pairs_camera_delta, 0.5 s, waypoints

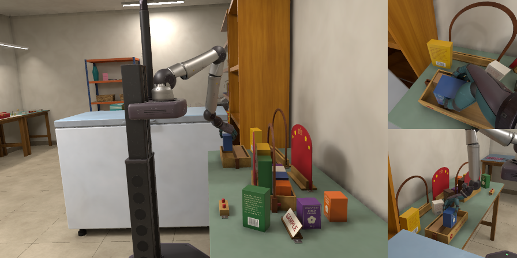R 218 48 1835, 5 71 70, 100 -4 -3, 53, tips 15 12 124, 21 80 125, 4 80 125, -13 80 122, -27 81 109. Base. Camera 523, -5 -98 -17

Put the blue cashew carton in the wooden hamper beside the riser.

position x=+3 y=+53 z=+9 rotation rx=+0.0 ry=-0.1 rz=-0.1 grip=-15 thumb thumb_x=+0 thumb_y=+8 thumb_z=-1 index index_x=+0 index_y=-5 index_z=+0 middle middle_x=+0 middle_y=-3 middle_z=-1 ring ring_x=+0 ring_y=-1 ring_z=+0 little little_x=+0 little_y=+0 little_z=+0
